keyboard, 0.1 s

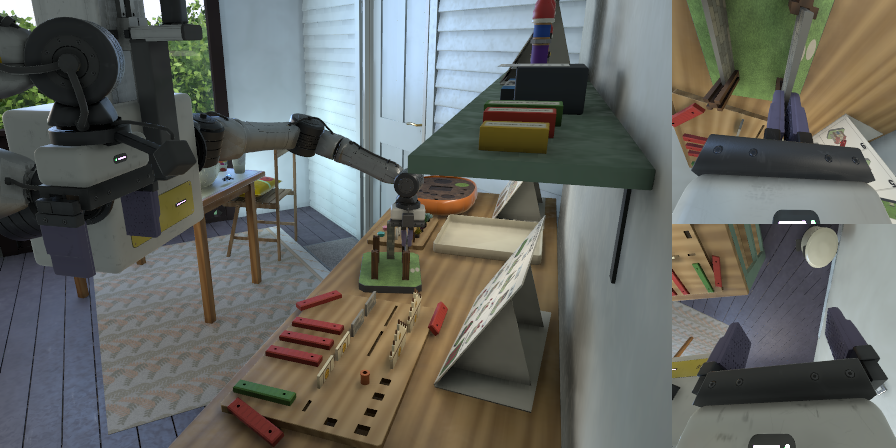R -229 189 488, 0 100 0, -27 0 -96, 94. L 193 560 1413, -1 100 0, 99 1 -10, 5. Base. Camera 690, -1 34 94, 100 2 0

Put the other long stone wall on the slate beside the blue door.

L> f3 x5
